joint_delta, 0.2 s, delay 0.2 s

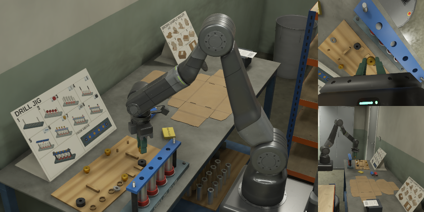R joints -17 33 96 0 51 -33, 503 65 148, 0 0 -100, -77 64 0, 25. Torso joints 490. Base. Camera -183 1198 1147, 41 -75 -53, -88 -48 0

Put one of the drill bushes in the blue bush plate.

R454395599501509544487 B500500500
